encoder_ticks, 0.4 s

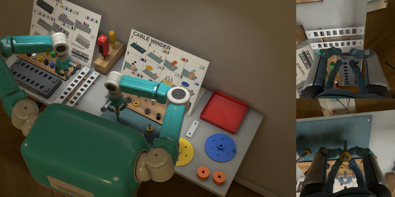R joints 85 14 -76 93 84 -87 63, 358 48 109, -1 0 -100, 85 53 -1, 22, tips 0 -18 122, 17 0 122, 0 18 122, -18 0 122. L joints 89 80 -86 116 -80 79 -95, 409 326 185, -1 0 -100, -84 -54 1, 28, tips 0 21 123, 21 0 123, 0 -21 123, -21 0 123. Torso joints 444. Base. Camera -544 -460 1675, 53 21 -82, 37 -93 1
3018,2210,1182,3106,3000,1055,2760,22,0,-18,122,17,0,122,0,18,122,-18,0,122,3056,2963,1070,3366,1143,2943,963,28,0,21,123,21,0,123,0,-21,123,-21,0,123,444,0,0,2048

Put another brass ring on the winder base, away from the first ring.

2967,2189,1137,3076,2946,1097,2746,7,0,-12,120,8,0,118,0,10,119,-10,0,119,3056,2963,1070,3367,1143,2943,963,28,0,20,123,21,0,123,0,-21,123,-21,0,123,444,0,0,2048
